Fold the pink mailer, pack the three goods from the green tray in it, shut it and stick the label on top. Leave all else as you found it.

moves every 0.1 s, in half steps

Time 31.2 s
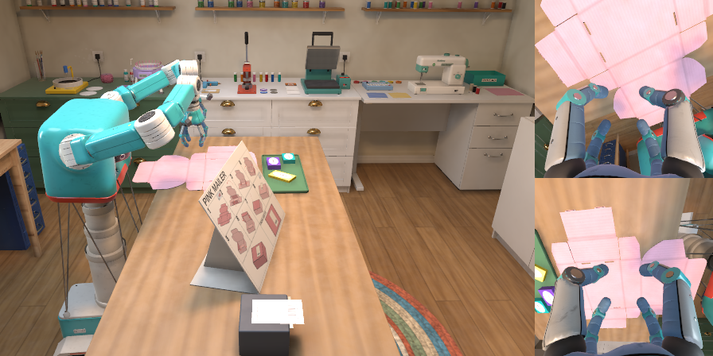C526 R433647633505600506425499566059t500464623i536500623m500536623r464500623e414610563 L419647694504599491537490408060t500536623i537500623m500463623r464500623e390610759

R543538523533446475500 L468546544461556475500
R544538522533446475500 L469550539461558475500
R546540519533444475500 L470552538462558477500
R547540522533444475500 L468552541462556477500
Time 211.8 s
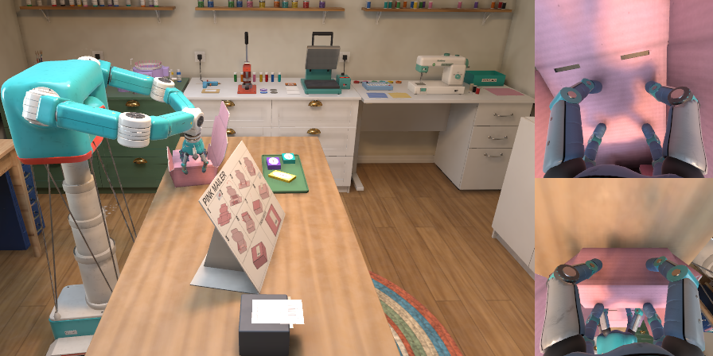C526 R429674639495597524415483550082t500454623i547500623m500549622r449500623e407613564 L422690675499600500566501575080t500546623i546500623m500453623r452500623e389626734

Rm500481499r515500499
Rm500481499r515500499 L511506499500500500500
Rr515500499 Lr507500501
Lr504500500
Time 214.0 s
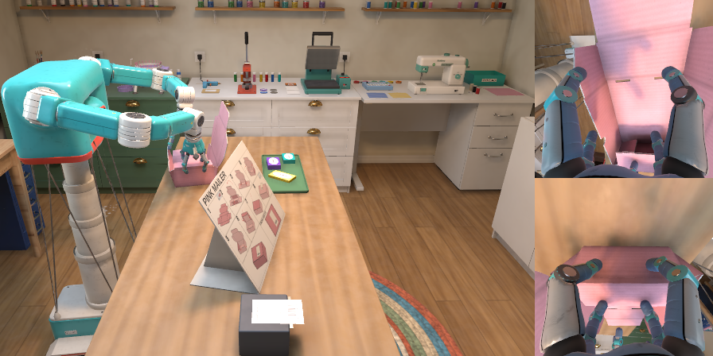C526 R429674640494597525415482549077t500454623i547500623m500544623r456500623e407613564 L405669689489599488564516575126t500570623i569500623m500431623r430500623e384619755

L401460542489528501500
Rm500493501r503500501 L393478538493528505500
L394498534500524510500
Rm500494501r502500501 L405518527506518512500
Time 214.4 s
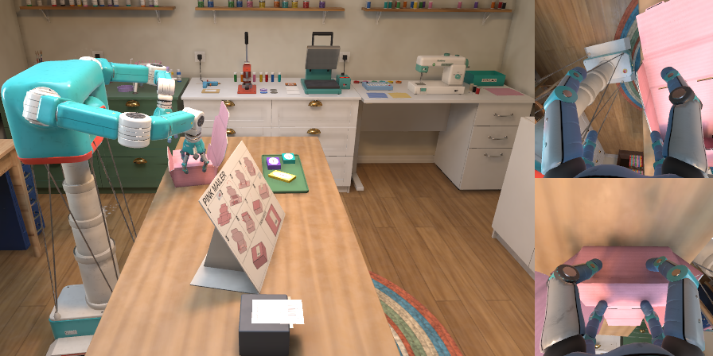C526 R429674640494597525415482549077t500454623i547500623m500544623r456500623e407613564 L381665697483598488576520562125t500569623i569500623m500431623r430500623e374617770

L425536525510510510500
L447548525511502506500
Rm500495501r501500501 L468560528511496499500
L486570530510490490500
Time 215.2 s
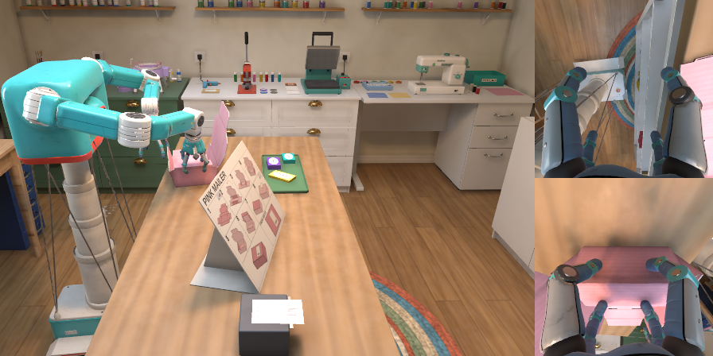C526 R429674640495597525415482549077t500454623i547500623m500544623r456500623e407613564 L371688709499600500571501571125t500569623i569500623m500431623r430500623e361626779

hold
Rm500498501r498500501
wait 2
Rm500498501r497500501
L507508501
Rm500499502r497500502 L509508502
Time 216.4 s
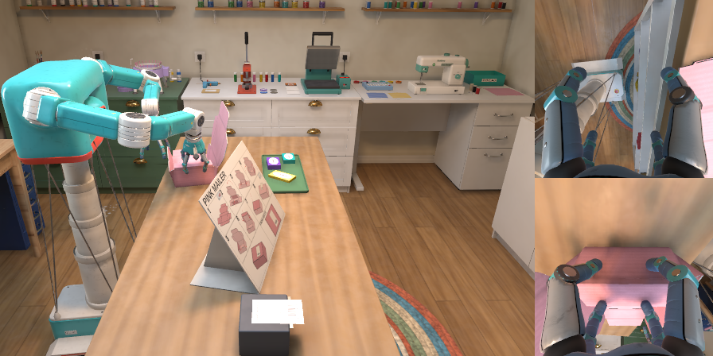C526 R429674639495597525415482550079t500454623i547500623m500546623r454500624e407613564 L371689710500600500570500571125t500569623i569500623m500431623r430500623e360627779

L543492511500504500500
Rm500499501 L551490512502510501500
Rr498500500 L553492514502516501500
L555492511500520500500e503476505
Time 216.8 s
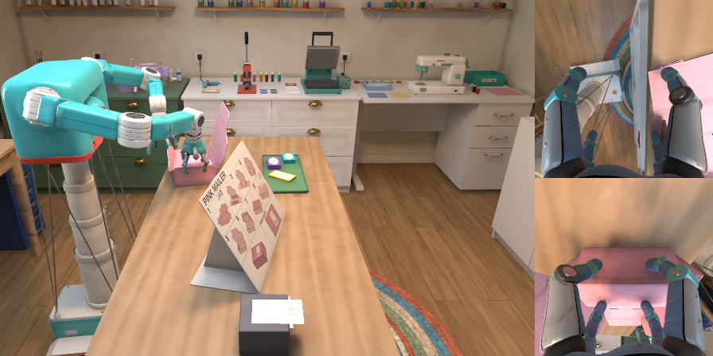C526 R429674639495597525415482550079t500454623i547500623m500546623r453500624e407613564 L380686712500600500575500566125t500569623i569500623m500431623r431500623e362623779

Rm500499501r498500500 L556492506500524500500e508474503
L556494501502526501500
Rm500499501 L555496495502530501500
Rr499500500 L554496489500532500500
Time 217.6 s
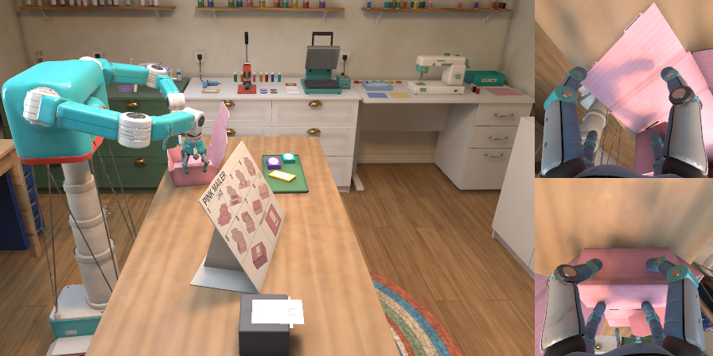C526 R430674639495597525415482550080t500454623i547500623m500547623r452500623e407613564 L401683708500600500597500525125t500569623i569500623m500431623r432500624e373619770

L535504459500530500500
Rr502500501 L529508454502532501500r497500499
L522510453502530501500
L509510463500518500500
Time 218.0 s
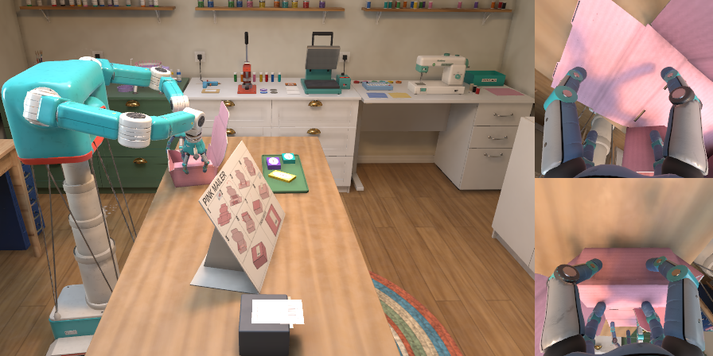C526 R430674639495597525415482550080t500454623i547500623m500547623r452500623e407613564 L406684699499600500600501502125t500569623i569500623m500431623r432500623e380620761

Rr503500501 L498510473r497500499
L493510477
Rm500498502 L493510479r497500499
L498508486r497500499
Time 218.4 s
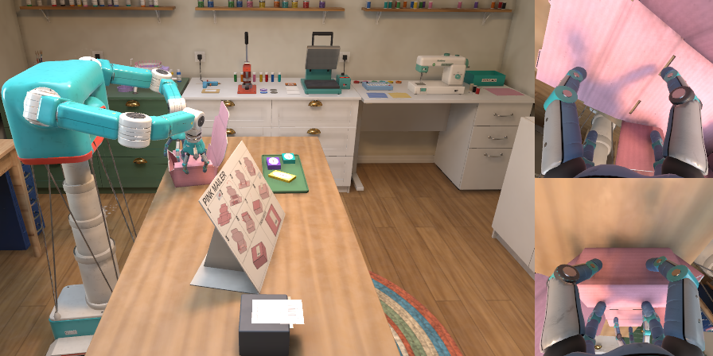C526 R430674639495597525415483550080t500454623i547500623m500547623r452500623e407613564 L403685694500600500600500499125t500569623i569500623m500431623r431500623e381622759

Rr504500500
hold
hold
Rr505500500
Rm500497501
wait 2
Rr506500500 Lr499500500
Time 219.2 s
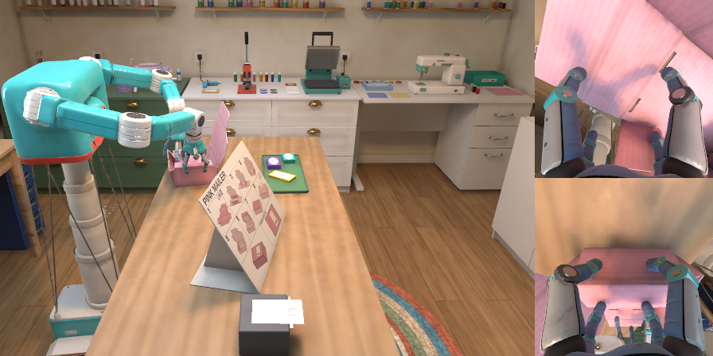C526 R430674639495597525415483550080t500454623i547500623m500547623r452500623e407613564 L403685693500600500600500499125t500569623i569500623m500431623r429500623e381622758

Rm500497502
hold
Rr507500501 Lr500500499
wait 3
Rr508500500 Lr500500501
hold
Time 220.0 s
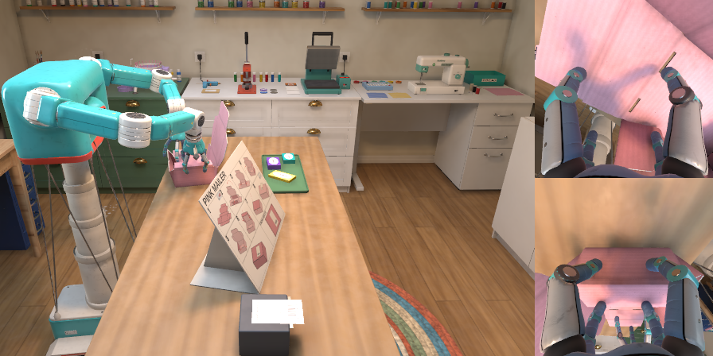C526 R430674639495597525415483550080t500454623i547500623m500547623r452500624e407613564 L403685693500600500600500499125t500569623i569500623m500431623r430500623e381622758

Rm500496501
hold
hold
Rr509500499
Lr501500500
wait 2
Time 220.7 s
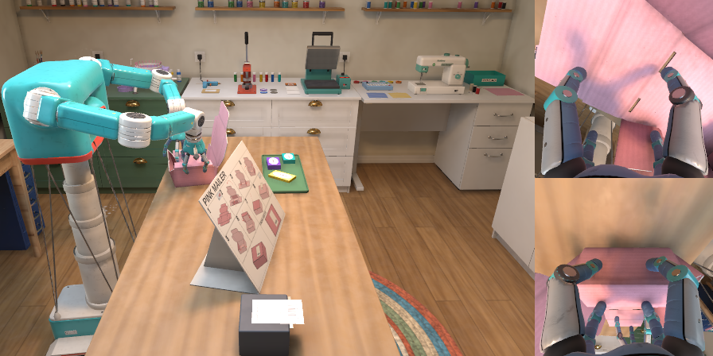C526 R430674639495597525415483550080t500454623i547500623m500547623r453500623e407613564 L403685693500600500600500499125t500569623i569500623m500431623r431500623e381622758

Rr509500500
hold
Lr499500500
hold
hold
Lr499500499
Rm500495501r510500500
L507504498
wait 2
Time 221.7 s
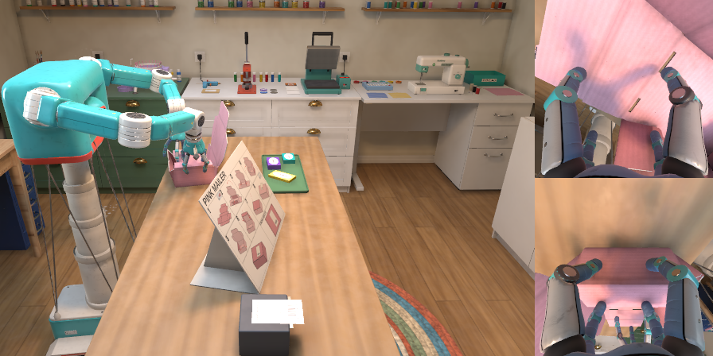C526 R430674639495597525415483550080t500454623i547500623m500547623r453500623e407613564 L403685693500600500600500499125t500569623i569500623m500431623r431500623e381622758

L514500521500496500500r498500500
L519494543500490500500
L509496553502482501500
L496500553502476501500r501500500
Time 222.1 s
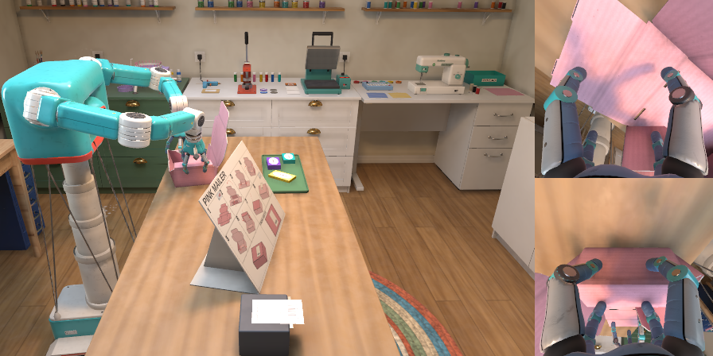C526 R430674639495597525415483550080t500454623i547500623m500547623r453500623e407613564 L405683699500600500600500505125t500569623i569500623m500431623r429500623e378620763

L486502553500472500500
Rr511500500 L489502553499474502500
L512502556499494504500
L544500560499514504500e472466539
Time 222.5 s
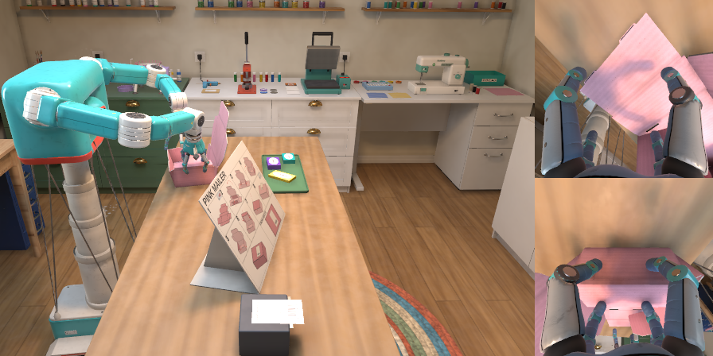C526 R430674639495597525415483550079t500454623i547500623m500547623r453500623e407613564 L402683713499600500598501521125t500569623i569500623m500431623r431500623e371618772

L568500572502530501500
L581502584503540500500
Rm500494502 L588506585503542500500
L593506579502538497500
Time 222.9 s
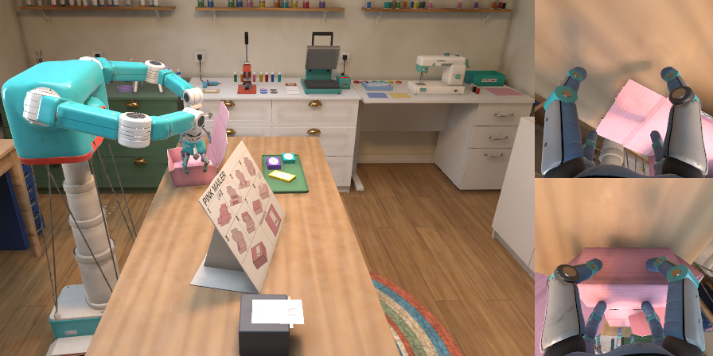C526 R430674639495597525415483550080t500454623i547500623m500547623r453500623e407613564 L417682730499600501600501495125t500569623i569500623m500431623r431500623e371614774

Rr511500500 L591508559501532496500
L587512541501524496500
Rm500494501 L578516524501516496500
L569518509501508498500
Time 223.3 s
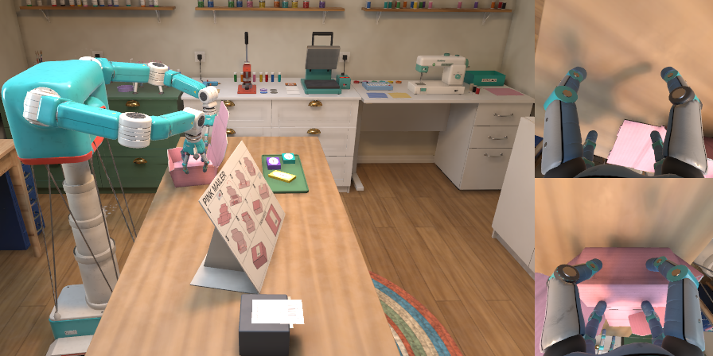C526 R430674639495597525415483550079t500454623i547500623m500547623r454500623e407613564 L433684738502600500597498476125t500569623i569500623m500431623r431500623e376616768

L561520497502504501500
L556524488502502501500
L550526478504500501500
L546526478
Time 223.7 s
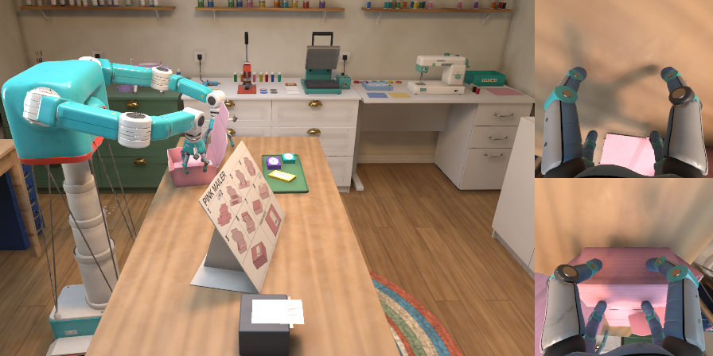C526 R430674639495597525415483550079t500454623i547500623m500547623r454500623e407613564 L441687731501600500595499469125t500569623i569500623m500431623r431500623e383619756

L537518496503494502500
L528512517
hold
Rm500494500
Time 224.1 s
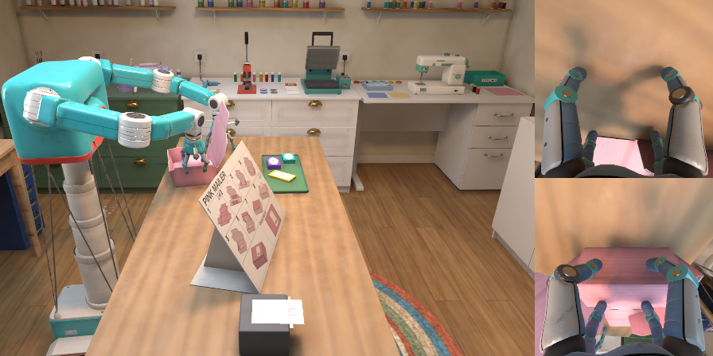C526 R430674639495597525415483550079t500454623i547500623m500547623r454500623e407613564 L443689727500600500595500468125t500569623i569500623m500431623r431500623e385620751

hold
hold
L522508527
L520508529
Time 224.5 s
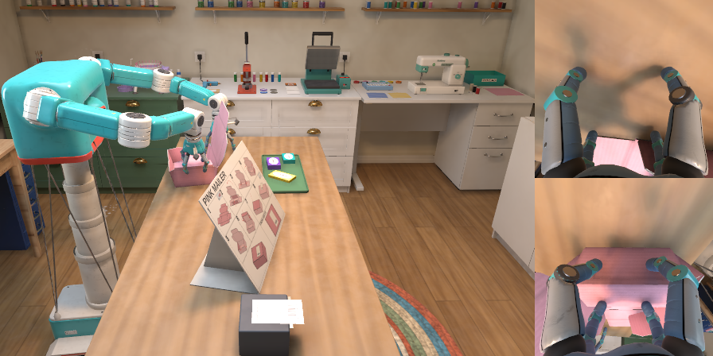C526 R430674639496597525415483550079t500454623i547500623m500547623r454500623e407613564 L443689727500600500595500468125t500569623i569500623m500431623r431500623e385620752

hold
Rr510500499
hold
hold
Rm500493501 L501502511
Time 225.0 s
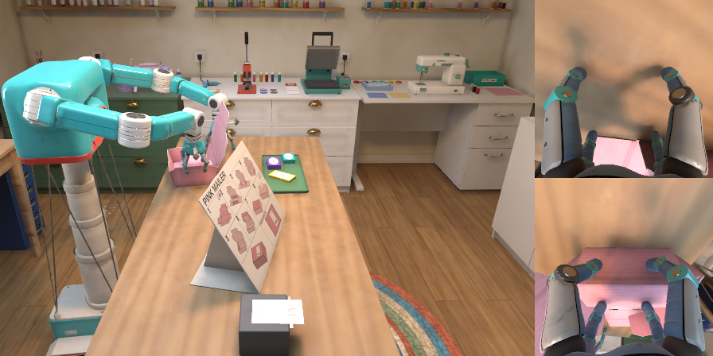C526 R430674639495597525415483550080t500454623i547500623m500547623r454500623e407613564 L443689727500600500595500468125t500569623i569500623m500431623r431500623e385620752

L479494501500492500500
Rr510500500 L467494500499488502500
Rm500493502 L463496491499486502500
L461494482499482502500
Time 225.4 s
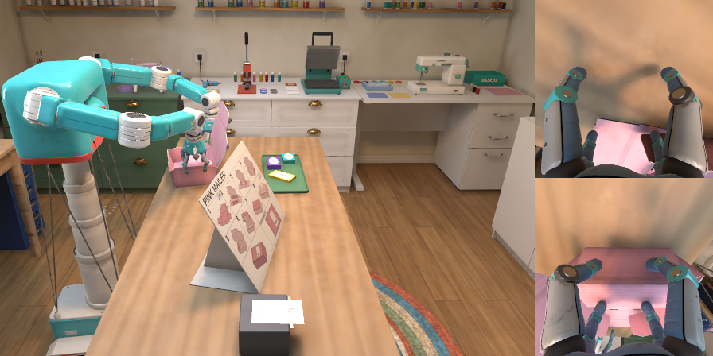C526 R430674639495597525415483550080t500454623i547500623m500547623r454500623e407613564 L434686725500600500597500475125t500569623i569500623m500431623r431500623e381618761

L462494480499478502500
L465496477499474502500r499500500
L465498473499470502500
Rr509500500 L470498466500468503500
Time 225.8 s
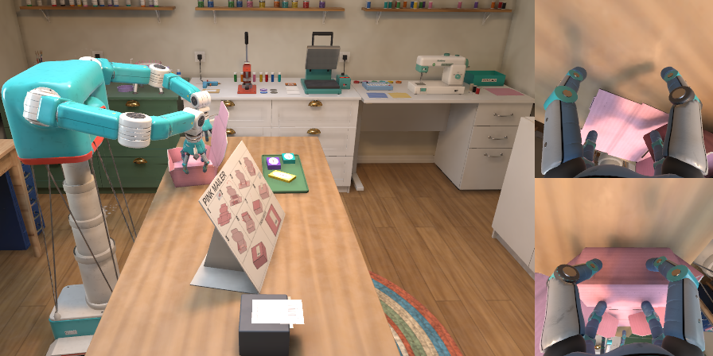C526 R430674639495597525415483550079t500454623i547500623m500547623r454500623e407613564 L423684721500600500600500495125t500569623i569500623m500431623r431500623e377617766

L474500462502466501500
L479500458500466500500
L483502456499466502500r498500500
L492504453499466502500
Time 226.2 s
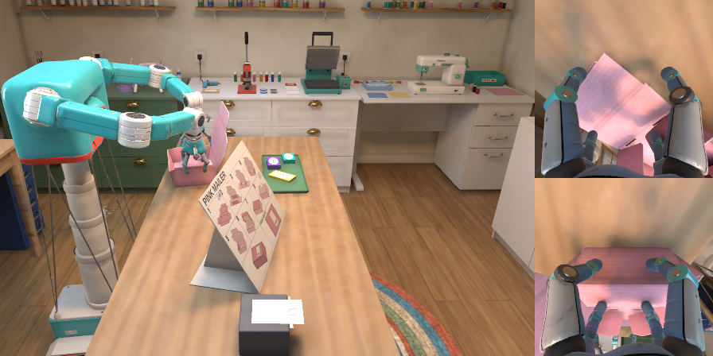C526 R430674639495597525415483550079t500454623i547500623m500546623r454500623e407613564 L417683712500600500598500520125t500569623i569500623m500431623r431500624e378618765

Rm500493501 L501506450500468500500r498500499
Rr509500501 L510506449500468500500
L518508451499470502500
L524508466499482502500r497500499
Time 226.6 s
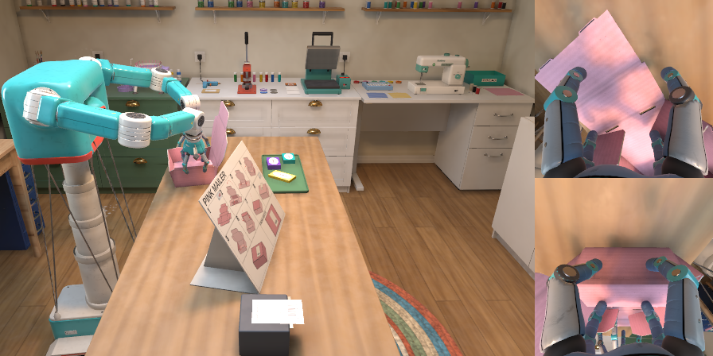C526 R430674639495597525415483550079t500454623i547500623m500546623r454500623e407613564 L417684702500600500590500543125t500569623i569500623m500431623r432500624e381621759

L529508480502494501500r497500499
Rr508500500 L531510486
L530510488500500500500
L521508493
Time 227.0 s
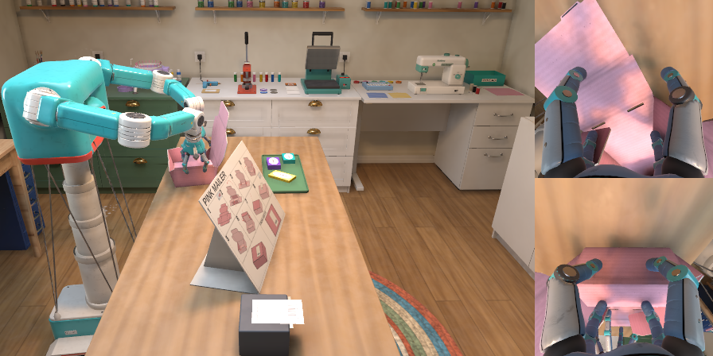C526 R430674639495597525415483550079t500454623i547500623m500546623r454500624e407613564 L421684698500600500589500546125t500569623i569500623m500431623r431500623e384622753

hold
L510506497
Rm500493500
Lr498500499
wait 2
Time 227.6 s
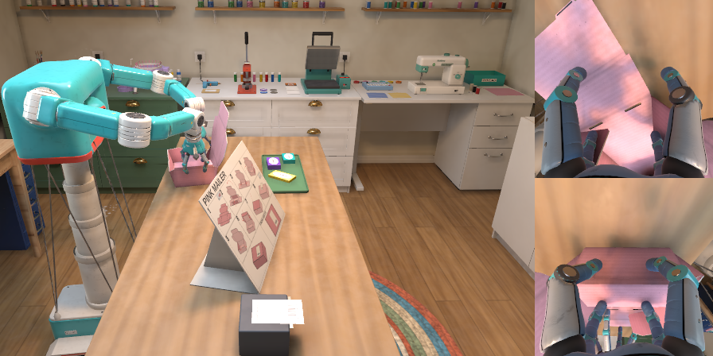C526 R430674639495597525415483550079t500454623i547500623m500547623r454500623e407613564 L421685698500600500589500546125t500569623i569500623m500431623r430500623e384622753

Rr507500499
hold
hold
Rr507500500 Lr499500500
Rm500493501
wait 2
Rr507500501
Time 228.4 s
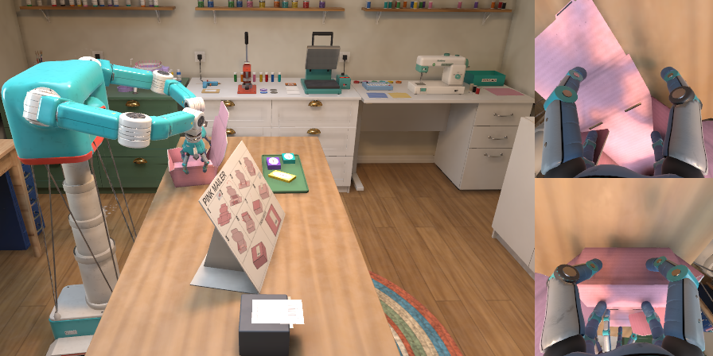C526 R429674639495597525415483550079t500454623i547500623m500547623r454500623e407613564 L421685698500600500589500546125t500569623i569500623m500431623r430500623e384622753

Rm500493502
hold
Lr499500500
Lr501500500
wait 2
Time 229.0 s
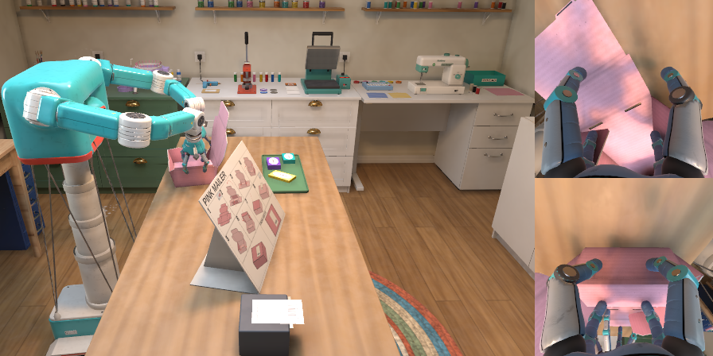C526 R429674639495597525415483550079t500454623i547500623m500546623r454500623e407613564 L421685698500600500589500546125t500569623i569500623m500431623r431500623e384622753

Rm500493501r506500500
Lr499500500
hold
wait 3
L511506496
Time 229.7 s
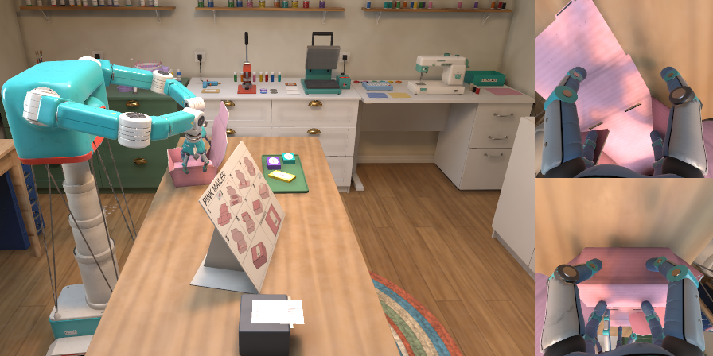C526 R429674639495597525415483550079t500454623i547500623m500546623r454500623e407613564 L421685698500600500589500546125t500569623i569500623m500431623r431500623e384622753

hold
hold
Rm500493500
hold
Rr505500500 L507504501
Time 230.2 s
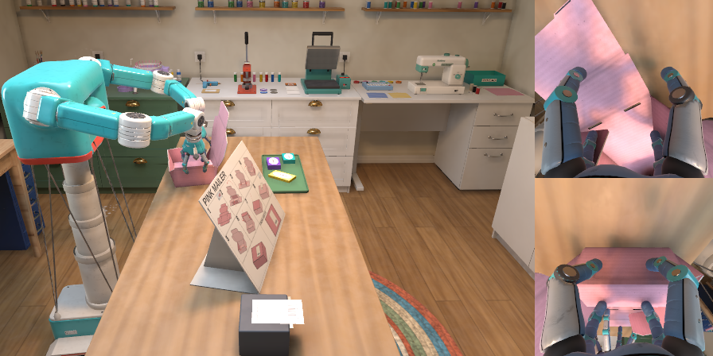C526 R429674639495597525415483550079t500454623i547500623m500546623r454500623e407613564 L422685698500600500589500546125t500569623i569500623m500431623r431500623e384622753

L494500518500506500500
L480496535500512500500r499500499
Rr505500501 L476494547496522499500
L477494548488528499500
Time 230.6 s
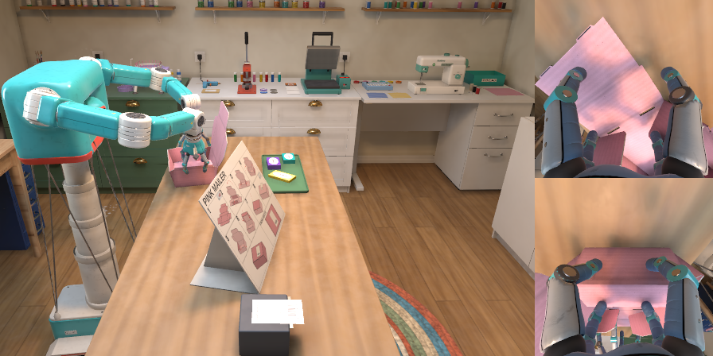C526 R429674639495597525415483550079t500454623i547500623m500546623r454500623e407613564 L416683706501600497594500535125t500569623i569500623m500431623r430500623e380620761

L481494541480526497500
Rm500493501 L482494529472520493500r500500501
L485494519465510490500
L487496510461504492500
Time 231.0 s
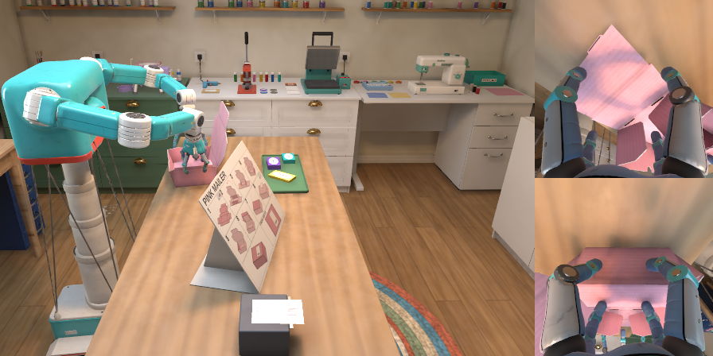C526 R429674639495597525415483550079t500454623i547500623m500547623r454500623e407613564 L411680711506596474597500523125t500569623i569500623m500431623r430500623e368620775

L495498506474500495500r501500500e439484554
Le464482533
hold
hold
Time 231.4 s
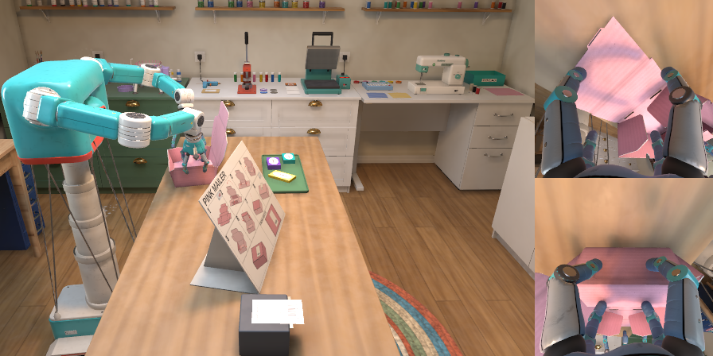C526 R429674639495597525415483550079t500454623i547500623m500547623r454500623e407613564 L410679711508594467597500523125t500569623i569500623m500431623r431500623e363620779

L509506502
hold
Rm500492502 Lt500514494i489500502m500488495r488500496
Rr504500501 Lt500525485i478500504m500479489r487500494
Lt500527483i478500504m500480489r487500495
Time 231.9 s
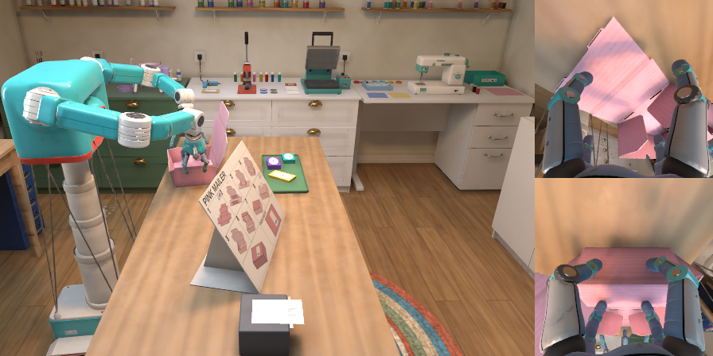C526 R429674639495597525415483550079t500454623i547500623m500546623r454500623e407613564 L410680711508594467597500523126t500586615i557500626m500418618r421500620e363620779

Lt500517487i478500502m500481488r492500496
Li479500499m500487490
Rm500493501r504500500 Li484500498
Li488500497
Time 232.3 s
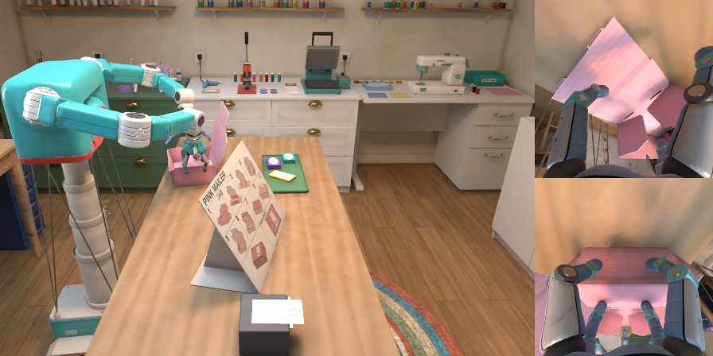C526 R429674639495597525415483550079t500454623i547500623m500546624r454500624e407613564 L410680711508594467597500523126t500598606i536500626m500404608r415500617e363620779

Rm500493500 Li492500497
hold
hold
L510510490484502498500
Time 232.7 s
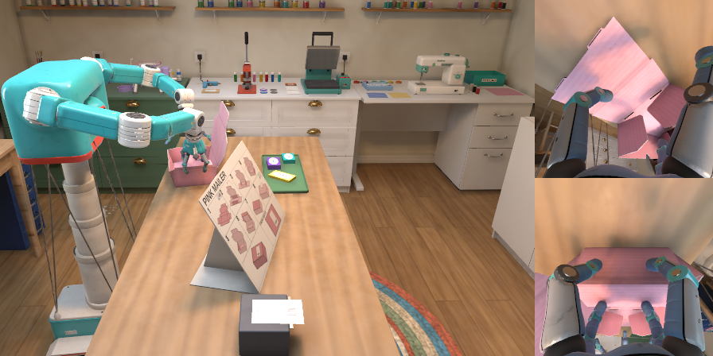C526 R429674639495597525415483550079t500454623i547500623m500546623r454500623e407613564 L410680710508594466597500523126t500598606i529500623m500404608r415500617e363620779

L513516480469502494500
L515518478465500493500
Rr503500500 L517516475466498491500
L518518471472500493500
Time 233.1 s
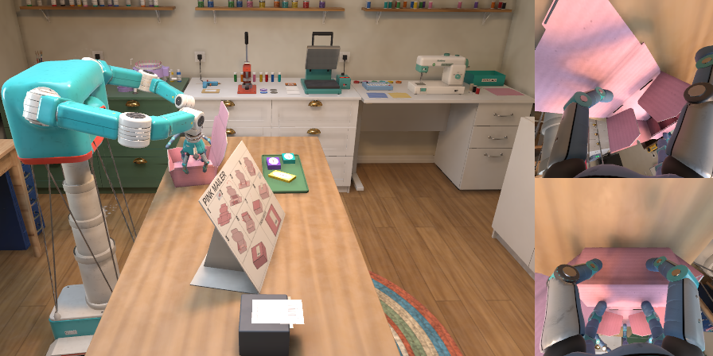C526 R429674639495597525415483550079t500454623i547500623m500546623r454500623e407613564 L411682704513581443597500523126t500598605i528500623m500404608r415500617e358626781

L519518466479500494500
L519518459490500497500
L519516456
L515514474
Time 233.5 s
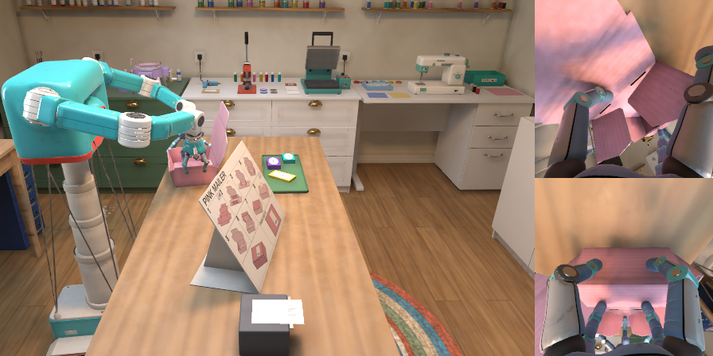C526 R429674639495597525415483550079t500454623i547500623m500546623r454500623e407613564 L414684695514577437597500522126t500598605i528500623m500404608r415500617e360632776

Rr503500501
hold
hold
L509506502
hold
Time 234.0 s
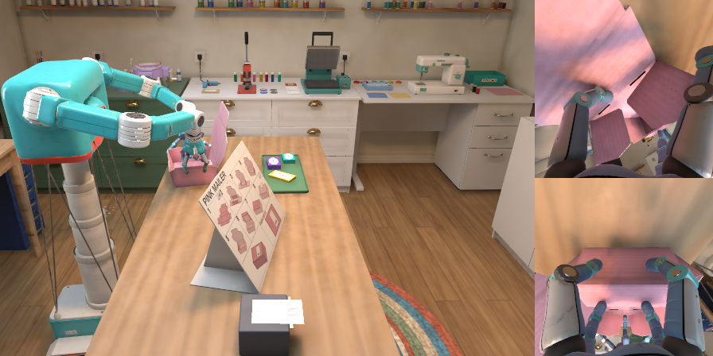C526 R429674639495597525415483550079t500454623i547500623m500546623r454500623e407613564 L413684694515577437597500523126t500598605i528500623m500404608r415500617e361632776

L510508497
L513510490
Rm500493501 L514510486
Rr503500501 L514510483
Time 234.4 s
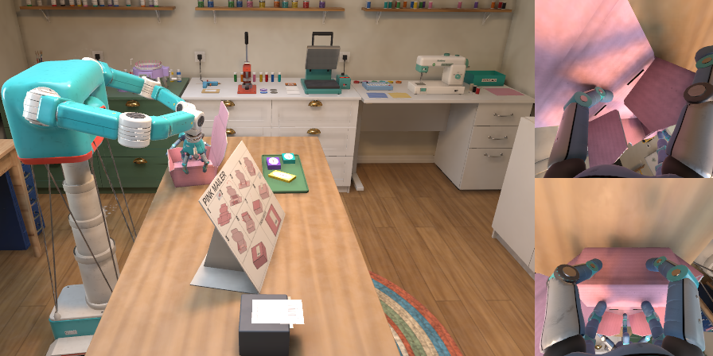C526 R429674639495597525415483550079t500454623i547500623m500546623r454500623e407613564 L414685692514577437597500523126t500598605i528500623m500404608r415500617e362633774

L511512486
L511516496
L509518502
L509518502i501500501
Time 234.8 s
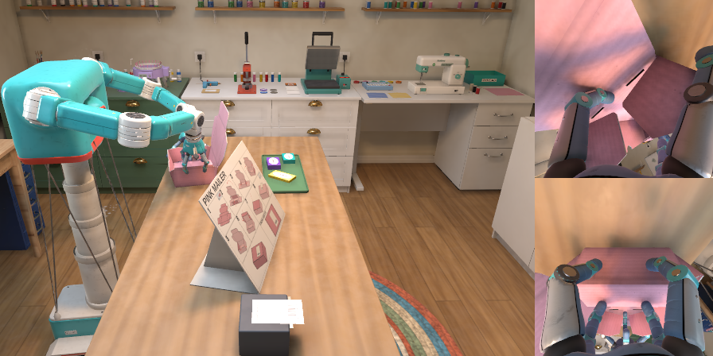C526 R429674639495597525415483550079t500454623i547500623m500546623r454500623e407613564 L414686690515577438597500523126t500598605i526500622m500404608r415500617e363634773

L509518502i504500502
Li507500503
Li511500504
Li514500504
Li518500504
L508516499i521500503
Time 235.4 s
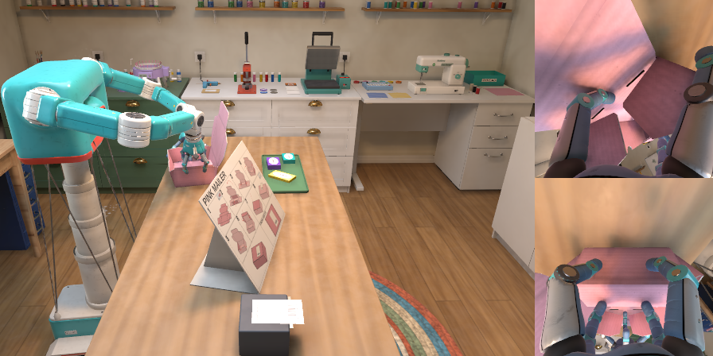C526 R429674639495597525415483550079t500454623i547500623m500546623r454500623e407613564 L414686690515577438597500523126t500598606i525500623m500404608r415500617e363634773

L508516496
L509518495i521500503
L509520495i521500503
L509522495m500497498
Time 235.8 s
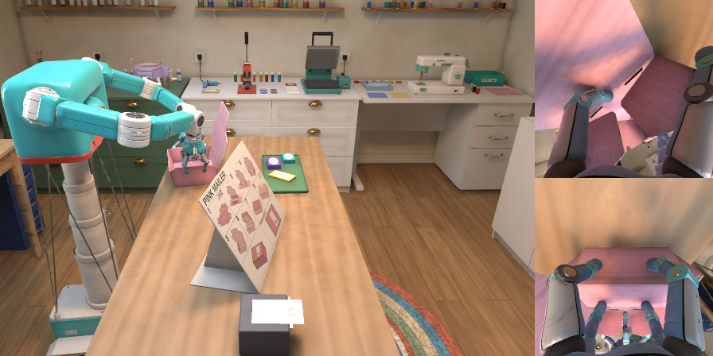C526 R429674639495597525415483550079t500454623i547500623m500546623r454500623e407613564 L415686690515577438597500523126t500598606i528500623m500404608r415500617e364634772

L509526495i520500502m500496496
L508528496m500495496
Rm500493502 L508532496i518500503m500501500
L508532496i515500503
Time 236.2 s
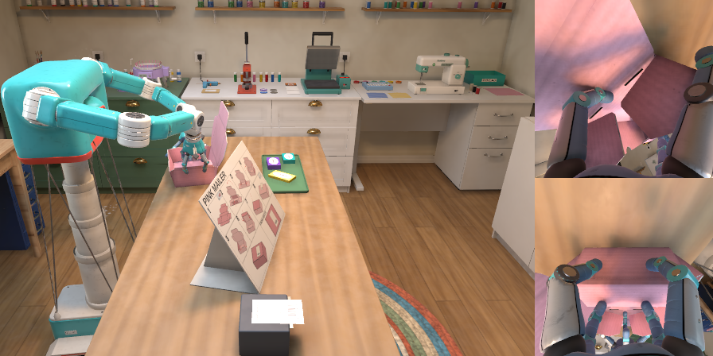C526 R429674639495597525415483551079t500454623i547500623m500546623r454500623e407613564 L415686689515577438597500523126t500598606i527500622m500401605r415500617e364634772

Li513500504m500502502
Rm500494501r502500500 L508530496i511500504
Li510500504m500498498
Li509500504
R507526495497498500500 Lm500500499
